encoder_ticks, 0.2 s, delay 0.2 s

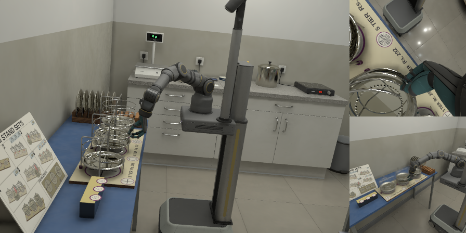R joints -40 62 35 56 -48 61 -107, 444 453 923, 79 9 -60, -60 0 -80, 0, tips 13 31 104, 18 43 105, 3 44 105. Torso joints 584. Base. Camera 329 2054 1511, -5 -96 -29, -99 3 10
1598,2759,2443,2681,1507,2745,825,0,13,31,104,18,43,105,3,44,105,584,0,0,2048

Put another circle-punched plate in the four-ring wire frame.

1595,2778,2436,2666,1501,2735,821,1,13,30,104,18,44,105,3,45,105,584,0,0,2048
